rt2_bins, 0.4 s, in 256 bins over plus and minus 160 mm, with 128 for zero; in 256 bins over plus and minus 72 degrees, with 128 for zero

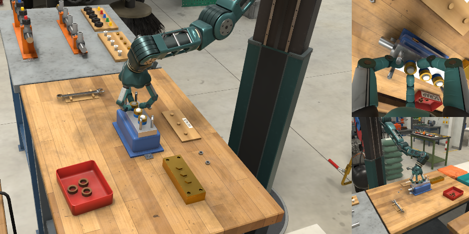R 532 -216 91, 0 0 -100, 52 85 0, 32, tips 0 -25 136, 21 12 136, -21 12 136. Base. Camera 1417 469 807, -72 -43 -55, -56 82 9

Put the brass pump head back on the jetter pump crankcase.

0 129 133 150 128 128 131 198 128 128 129 128 128 128 128 128 128 128 128 128
